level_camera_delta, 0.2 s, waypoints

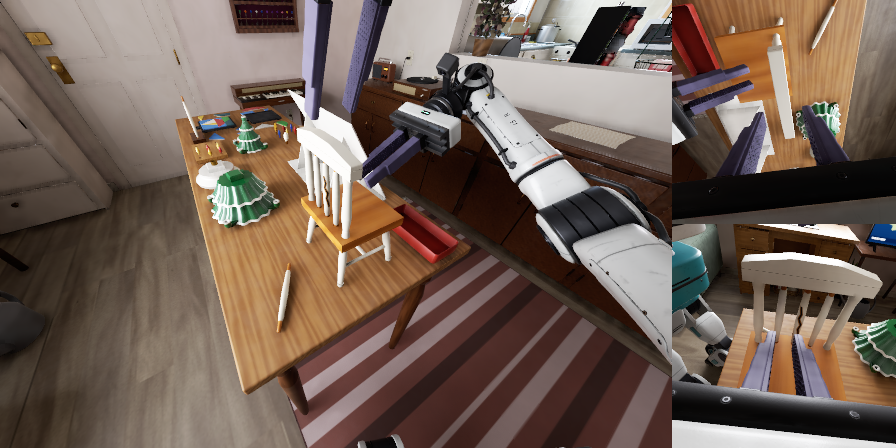R 58 216 376, -76 48 -44, -50 0 87, 23. L -5 84 341, -18 94 29, -85 0 -52, 50. Base. Head -8 42. Camera 442, 0 67 74, 100 0 0

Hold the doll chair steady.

R475523516501497498499 L500499500500501500500 B500500500 E503499
